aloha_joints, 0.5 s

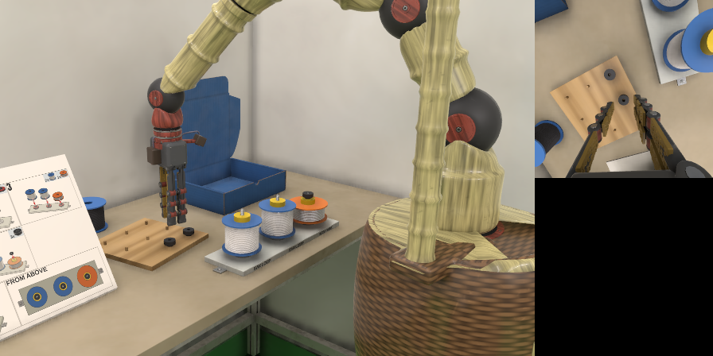R joints -24 29 31 77 0 43 -60, 613 263 96, 0 0 -100, -100 9 0, 40. Torso joints 247. Base. Camera -512 947 596, 72 -63 -30, -66 -76 1
[-0.423, 0.500, 0.539, 1.352, -0.005, 0.746, -1.054, 0.31, 0.247, 0.000, 0.000, 0.000]

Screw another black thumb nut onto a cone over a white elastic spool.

[-0.429, 0.538, 0.544, 1.328, 0.012, 0.728, -1.139, 0.31, 0.247, 0.000, 0.000, 0.000]
